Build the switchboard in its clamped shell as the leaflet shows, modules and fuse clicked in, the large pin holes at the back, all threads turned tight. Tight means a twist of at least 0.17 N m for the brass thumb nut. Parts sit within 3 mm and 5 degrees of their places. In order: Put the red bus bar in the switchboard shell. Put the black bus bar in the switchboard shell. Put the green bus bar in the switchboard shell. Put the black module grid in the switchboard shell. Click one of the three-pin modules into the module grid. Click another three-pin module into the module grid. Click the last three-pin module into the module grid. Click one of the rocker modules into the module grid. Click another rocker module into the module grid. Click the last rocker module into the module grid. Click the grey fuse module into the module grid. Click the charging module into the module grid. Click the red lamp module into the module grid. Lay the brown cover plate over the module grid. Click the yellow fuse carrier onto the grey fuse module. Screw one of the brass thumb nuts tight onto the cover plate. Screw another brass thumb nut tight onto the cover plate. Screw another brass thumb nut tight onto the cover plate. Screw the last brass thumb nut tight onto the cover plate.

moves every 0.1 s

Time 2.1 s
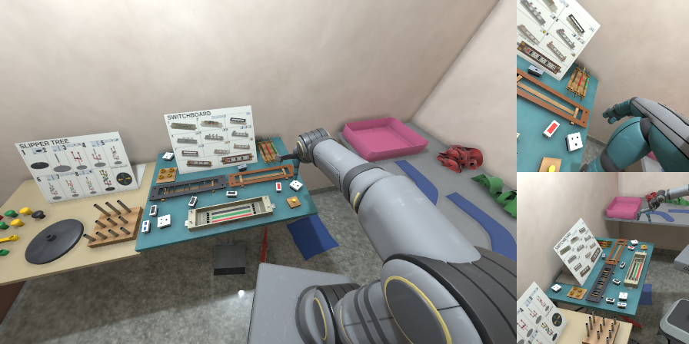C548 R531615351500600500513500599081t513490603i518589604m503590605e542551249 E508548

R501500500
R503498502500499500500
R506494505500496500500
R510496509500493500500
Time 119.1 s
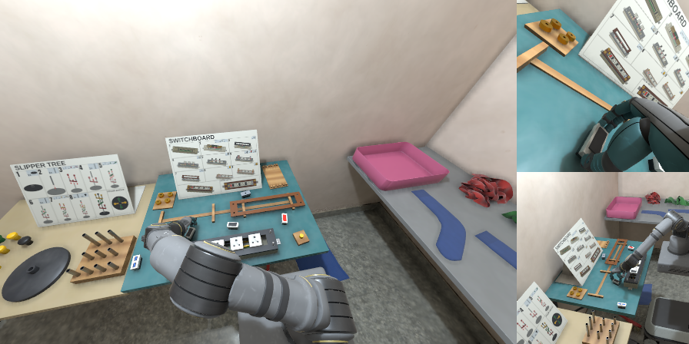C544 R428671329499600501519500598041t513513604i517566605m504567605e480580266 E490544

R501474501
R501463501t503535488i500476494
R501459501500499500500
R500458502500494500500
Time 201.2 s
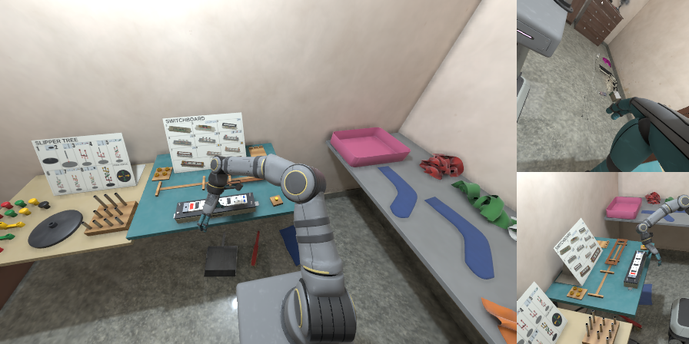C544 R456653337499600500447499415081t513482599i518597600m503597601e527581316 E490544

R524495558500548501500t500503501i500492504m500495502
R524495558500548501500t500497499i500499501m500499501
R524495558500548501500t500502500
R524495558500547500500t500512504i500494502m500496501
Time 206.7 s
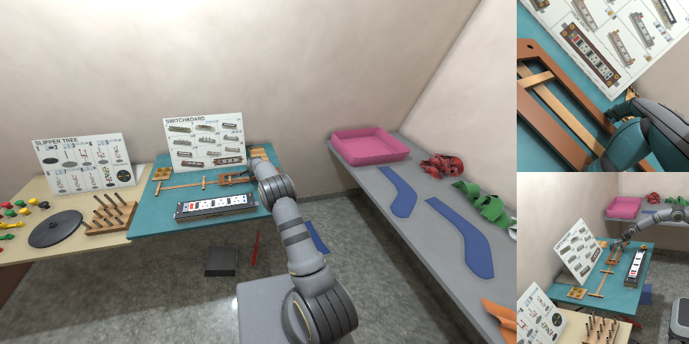C544 R486674414499600504481496598081t512490603i518588605m503587606e511593319 E490544

Rt500498499i500503499m500503500
Rt500497499i500503498m500504499
Rt500495498i500508496m500506498
Ri500506497m500506497
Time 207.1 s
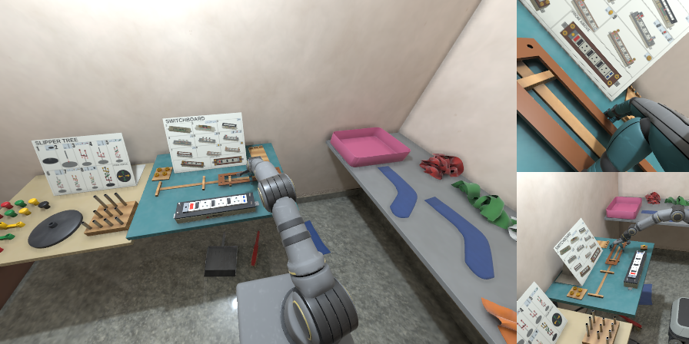C544 R486674414499600504481496598081t513486602i517591604m503592604e511593319 E490544

Ri500505497
Rt500499499
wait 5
R500500500
Rt500505503i500492502m500494503
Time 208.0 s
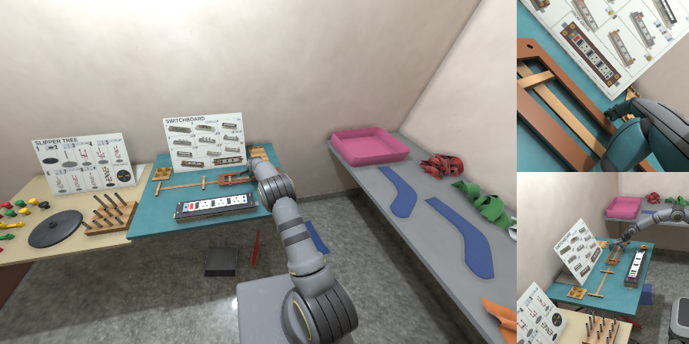C544 R486674414499600504481496598081t513485601i517592603m503595602e511593319 E490544

Rt500510504i500488502m500489503
Rt500512503i500491501m500488502
Rt501500500i501502499m500489500
R501500500t500503501i500500501m500503500
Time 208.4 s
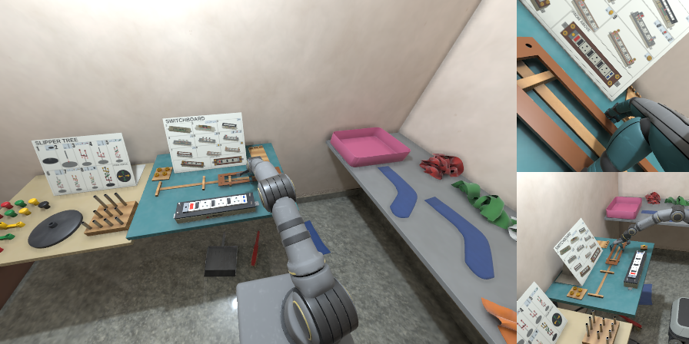C544 R486674414499600504481496598081t513490603i517585605m503583605e511593319 E490544

Rt500506502i500495502m500504500
Rt500513504i500492503m500503501
Rt500512503i500493502
Rt500515503i500490501m500495500
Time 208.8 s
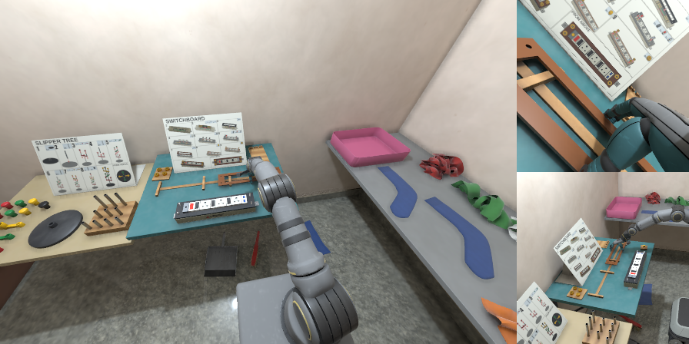C544 R486674414499600504481496598081t513490604i518586605m503587606e511593319 E490544

Rt500513503i499488501
Ri499487502m500495500
Rt500513503
hold
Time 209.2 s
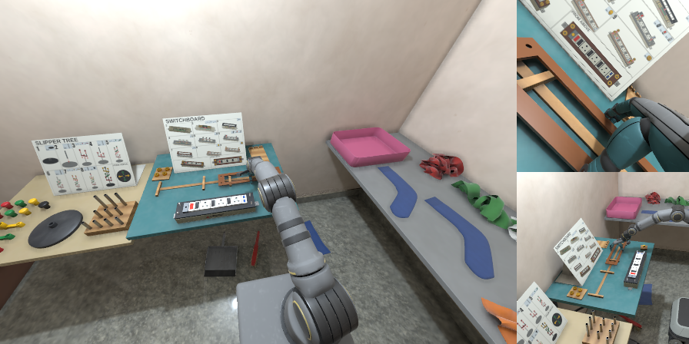C544 R486674414499600504481496598081t512490603i518585605m503585605e511593319 E490544

hold
R500488500
R500476500
R500464500
R500459499
